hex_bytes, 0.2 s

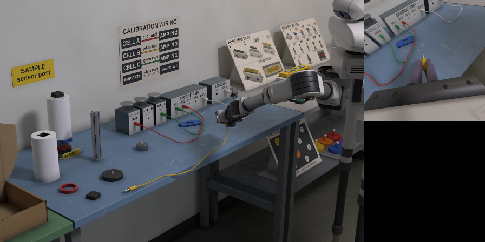R 178 821 2266, -19 52 83, 97 0 23, 13. Base. Camera 1759, 0 34 94, 100 0 0

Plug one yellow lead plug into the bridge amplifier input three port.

93D8ED9CB8DD853781FFF800800800
